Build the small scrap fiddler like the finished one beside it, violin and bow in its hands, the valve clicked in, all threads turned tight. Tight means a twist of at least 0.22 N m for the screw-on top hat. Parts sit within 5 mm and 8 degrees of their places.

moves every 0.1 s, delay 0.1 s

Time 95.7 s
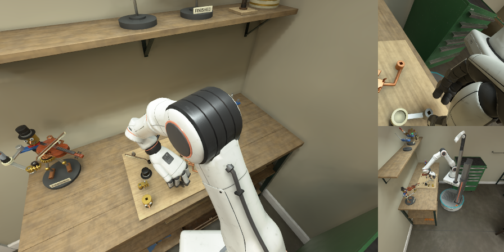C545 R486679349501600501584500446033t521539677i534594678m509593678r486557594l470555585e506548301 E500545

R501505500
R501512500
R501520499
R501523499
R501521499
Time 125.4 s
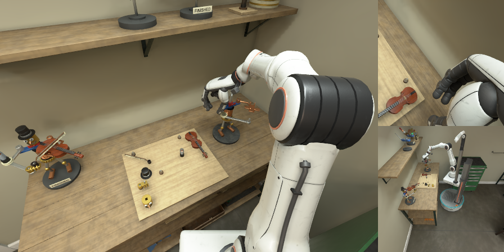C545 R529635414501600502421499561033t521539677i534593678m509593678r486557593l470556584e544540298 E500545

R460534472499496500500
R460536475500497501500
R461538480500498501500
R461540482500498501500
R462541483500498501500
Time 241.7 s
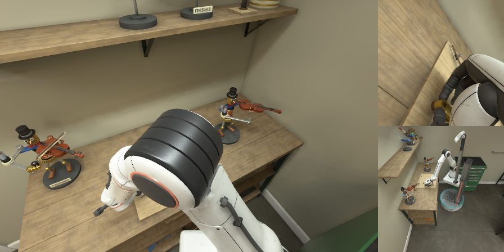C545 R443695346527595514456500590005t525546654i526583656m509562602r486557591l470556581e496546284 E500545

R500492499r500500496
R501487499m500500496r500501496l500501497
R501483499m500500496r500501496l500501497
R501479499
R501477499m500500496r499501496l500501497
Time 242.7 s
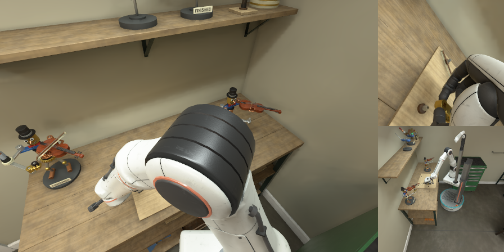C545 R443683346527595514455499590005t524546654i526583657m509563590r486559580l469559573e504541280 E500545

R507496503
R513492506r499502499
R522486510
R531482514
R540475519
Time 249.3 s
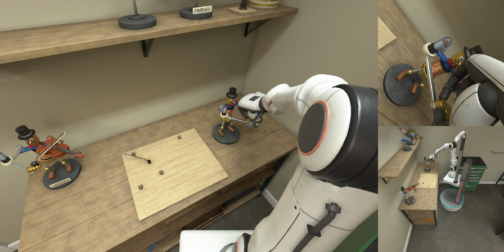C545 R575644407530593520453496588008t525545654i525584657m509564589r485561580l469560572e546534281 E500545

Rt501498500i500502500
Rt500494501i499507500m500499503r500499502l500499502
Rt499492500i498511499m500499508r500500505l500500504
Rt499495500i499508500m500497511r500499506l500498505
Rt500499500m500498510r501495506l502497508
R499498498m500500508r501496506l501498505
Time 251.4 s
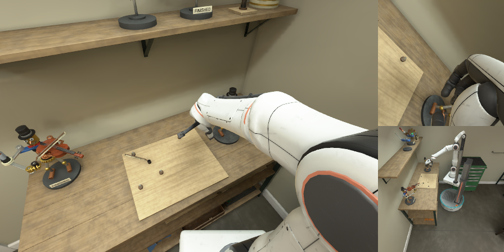C545 R517645389535593513464500593019t524538655i524595657m509562605r486557594l470556584e538532266 E500545

R444528494500501501500
R444528493499501501500
R445528493499501501500
R445529493500501501500
R445529493500502501500
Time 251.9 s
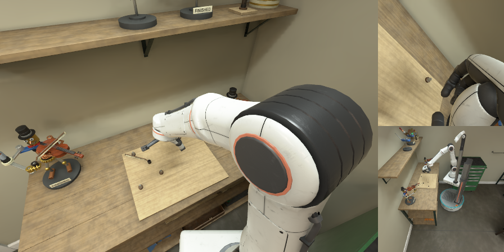C545 R486661386536593511467502594019t524538655i524595657m509562605r486557594l470556584e525535282 E500545

R445530493
R447531493499501501500
R449533493499501501500
R459528494500501501500
R472521495
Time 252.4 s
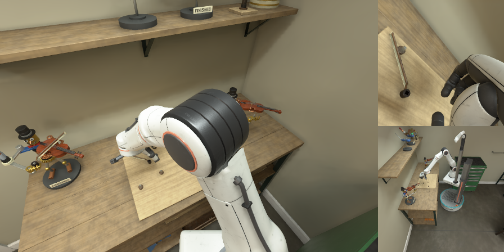C545 R456679382537593508471503596019t524538655i524595657m509562605r486557594l470556584e503546295 E500545

R487509497500500502500
R497502499
hold
hold
hold
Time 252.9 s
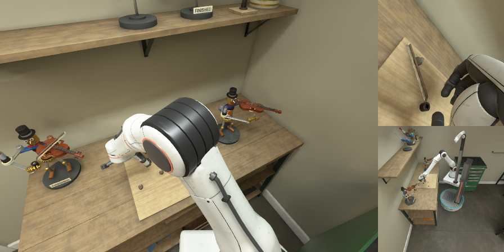C545 R448685381536593507471503596019t524538655i524595657m509562605r486557594l470556584e497551297 E500545

hold
hold
R502498500
hold
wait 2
R501504499i500499500
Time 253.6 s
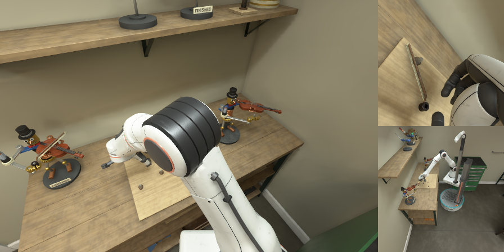C545 R448685381535593508471503596019t524538655i524595657m509562605r486557594l470556584e498551297 E500545

R501511499t500503499i500496499m500500499r500500499l500500499
R501519499t500502500i500498500m500500501r499500500l500500501
R501523499t500503499i500497499m500500499r500500499l501500500
R501521499t500500501i500501500m500500501r500500501l501500501
R501515499501500500500
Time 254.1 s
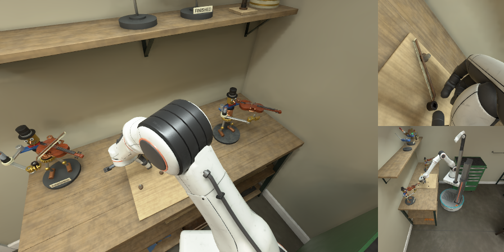C545 R449692381536593507471504596016t524540654i524593656m509562605r486557593l470556584e494554300 E500545

R501508499
R501502499
hold
hold
Rt500503499i500498500
Rt500505499i500495500
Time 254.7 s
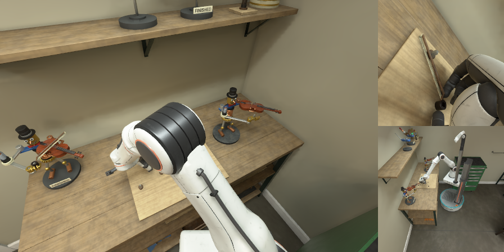C545 R449697381536593508471503596016t524540655i524594656m509562605r486557594l470556585e492557301 E500545

hold
Rt500503500i501495500
Ri501495500
Rt500501500i501495500
Rt500502500i500495500
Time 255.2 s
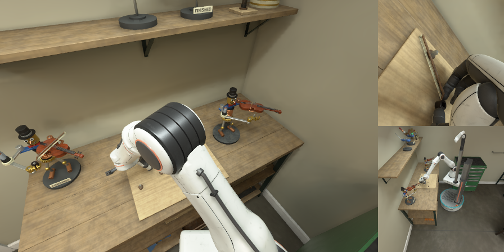C545 R449697381536593508471503596007t524545654i525586656m509562605r486557594l470556585e492557301 E500545

Rt500503500i500495500
Rt500504500i500495500
Rt500501499i500498499m500500499r500500499l500500499
Rt501505497i501495496m500500496r500500496l500500497
Rt501509496i502492495m500499495l501500496
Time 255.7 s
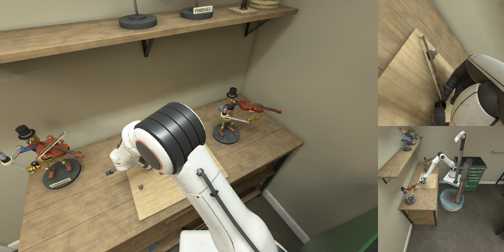C545 R449697381536593508471503596004t524546655i525583657m509562605r486557594l470556584e492557301 E500545

Rt501506497i501495497m500500495r500500496l501501496
R501496499t500503499i500498499m500500495r500500496l501501496
R501492499m500500496r500500496
R501486500m500500496r500501496l500501497
R501483500t501504499i501495499m500500496r500501496l500501497
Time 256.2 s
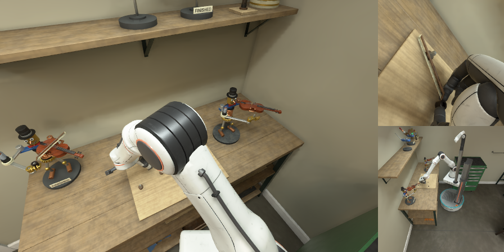C545 R449695381536593508471503596003t524547654i526583656m509562597r486557587l470557578e493556301 E500545

R501478500m500500496r500501496l500501497
R501476499m500500496r499501496l500501497
R500483499
Rm500501497r499501497l500501498
Rt501506498i501494497m500502498r500502498l500501498
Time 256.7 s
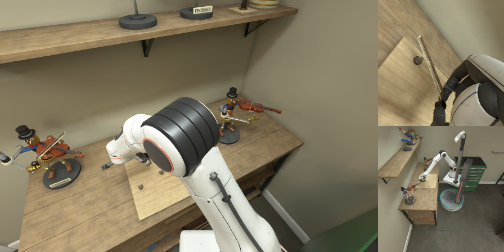C545 R448685381536593508471503596003t525547654i526582657m509562591r486558582l469558574e497551297 E500545

Rt500505499i500495498m500502498
R502498500500501500500r500502499
R507493501500503500500
R513487504500505501500t501505498
R522480506500508501500
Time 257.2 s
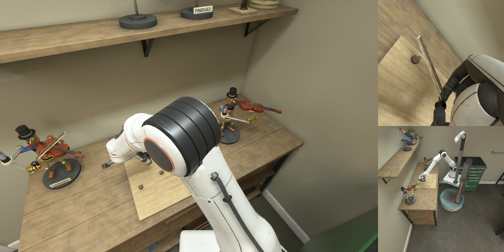C545 R450684381536593507474503597004t524547655i525582657m509564589r486561580l469559572e498551297 E500545

R531475508500511501500
R541468510500515501500i501495497
R550464512499518501500t500506498i501494497
R553462512499519501500t501507497i502493496
R554462512500519501500t501508497i502492496
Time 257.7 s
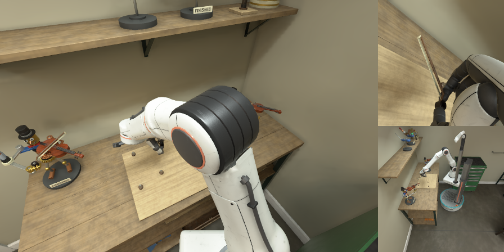C545 R471668387533594497500503600004t524547655i526582657m509564589r486561580l469559572e509544294 E500545

R555462512501519501500t501509496i501491495
R556463512500519500500t501510496i501490495
R555464512500518500500
R555463512501518500500
R555463512501519500500
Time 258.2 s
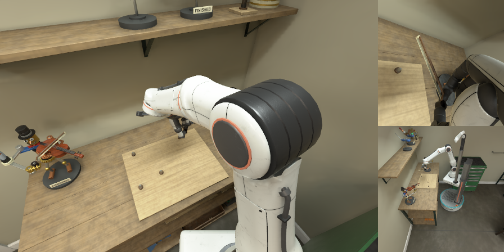C545 R500648393527596487534503594003t524548654i526582656m509564589r486561580l469559572e522538289 E500545

R555464512501519500500
R556464512500519500500
R557464512501519500500
R556466512501519499500
R557467512501519499500
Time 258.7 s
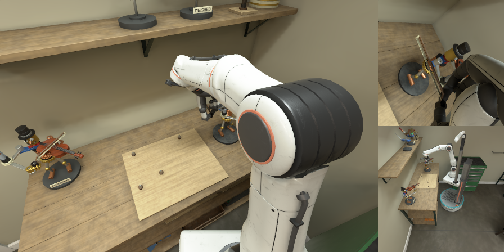C545 R529629399518596481565503576003t524548654i526582656m509564589r486561580l469559572e530536288 E500545

R558469513501520500500
R559474514501520500500
R560491514501520499500
R559510513501519499500
R556529508502516499500
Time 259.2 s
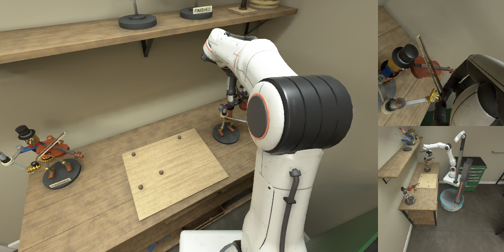C545 R560618406508597478588503547003t524548654i526582656m509564589r486561580l469559572e535539297 E500545

R550537502502512498500
R538533498501508498500
R524523498501505499500
R512512499
R504504499
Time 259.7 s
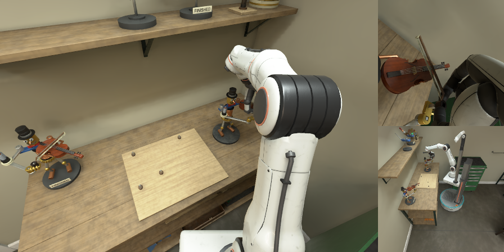C545 R580634407504597478595503530003t524548654i526582656m509564589r486561580l469559572e541544306 E500545

hold
Rt502507497i501494497
Rt502504499i501496499
hold
Ri501496498
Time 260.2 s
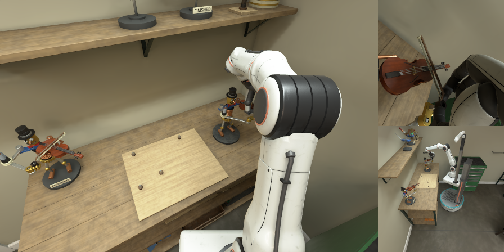C545 R581634407505597478595502531004t525548654i526582657m509564589r486561580l469559572e542544306 E500545

Rt500504498
hold
hold
R500501498
R500503498
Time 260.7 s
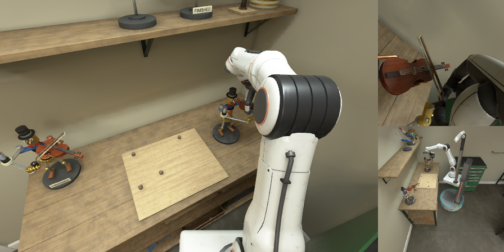C545 R581634407505597478595502531004t525547654i526582657m509564589r486561580l469559572e542544306 E500545

R500504499500499500500
R500504499
R500503499
R500502499
R500502499
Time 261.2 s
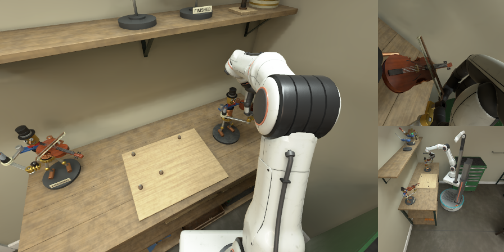C545 R581637407505597478595502531004t525547654i526582657m509564589r486561580l469559572e542544306 E500545

R500502499
hold
hold
hold
R500500499
R500502499
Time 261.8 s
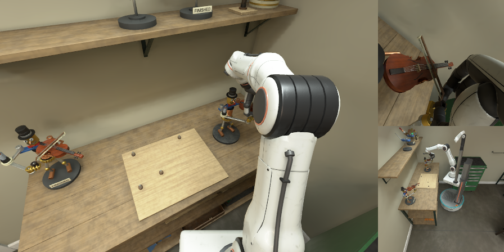C545 R581638407505597478595502531004t525547654i526582657m509564589r486561580l469559572e542544307 E500545

R500503499
R500504499
R500504498
R500504498
R500503499
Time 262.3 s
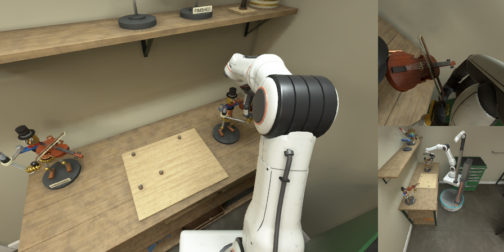C545 R581640407505597478595502531004t525547654i526582657m509564589r486561580l469559572e542545307 E500545

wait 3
Rt500501500i500499500
Rt500499500i500501500
Rt500499500i500501500
Rt500498500i500502500
Rt500497500i500502500
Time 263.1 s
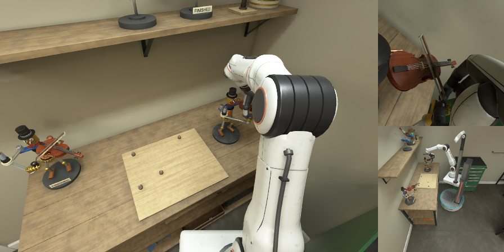C545 R580641407505597478595502531006t525546654i526584657m509564589r486561580l469559572e542545308 E500545

Rt500493501i499508500m500499503r500499502l500499502
Rt500491501i499509500m500499508r500496505
Rt500491501i499507500m500497511r500497508l501497507
Rt499493501m499498510r500499506l501499504
R500499499m499500508r500500504l501498507
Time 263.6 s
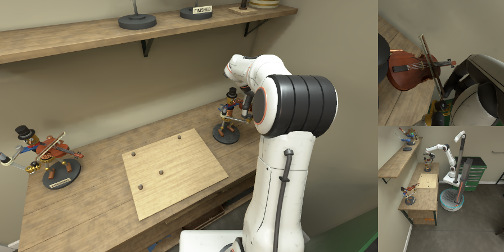C545 R581641407505597478595502531019t524537654i525593657m509561598r486557586l469557577e542545308 E500545

R500495499r500500503l501499506
R500490498t500499501m500501503r500500503
R500484499t500503500r500500503
R500482498500502500500t501505500r500500503l500500501
R499486495498510499500r500500503l500500501
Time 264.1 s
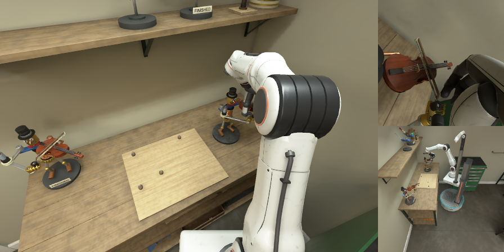C545 R580636407505597478595502531020t524536655i525594657m509562605r486557591l470556584e541544306 E500545

R498493491496519499500t500503500
R494503486494525499500
R491511481493528500500
R488516479493529500500
R488517478492530501500
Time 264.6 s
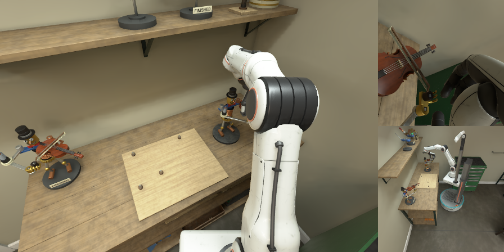C545 R577636400495596471600502490017t524540655i525594657m509562605r486557594l469556585e541549315 E500545

R488517478492529502500
R487519476493529503500
R488519476493529504500
R488519477493529504500
R489518479494529505500
